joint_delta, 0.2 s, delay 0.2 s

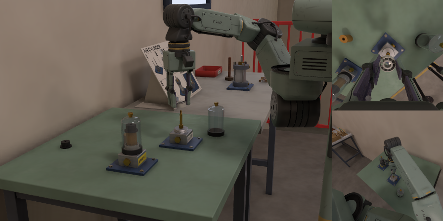R joints 65 113 -61 122 -54 100 -70, 555 32 142, 0 0 -100, -68 -73 0, 36. Torso joints 580. Base. Camera 41 1046 434, 47 -84 -28, -88 -48 -2

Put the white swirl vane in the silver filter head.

R503489488522487486508493 B500500500
